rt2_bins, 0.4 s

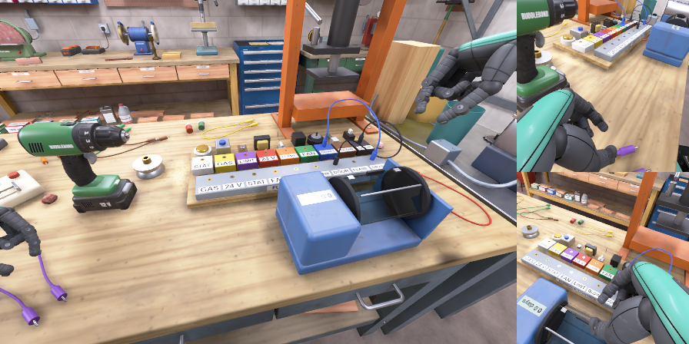R 433 -302 283, -14 46 -88, 96 29 0, 10, tips 15 29 124, 15 65 125, 7 44 74, -10 40 66, -21 39 59. L 340 382 76, -38 -57 -73, -83 56 0, 11, tips 15 -29 124, 15 -65 125, 6 -43 74, -10 -40 66, -22 -39 60. Base. Head -4 33. Camera 143 -6 409, 77 -5 -64, -6 -100 1

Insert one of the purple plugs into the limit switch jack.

0 128 128 128 128 128 128 227 128 128 128 128 128 128 128 128 128 128 128 128 128 128 128 127 129 124 126 128 127 226 128 128 128 128 128 128 128 128 128 128 128 128 128 128 128 128 128 128 128 128
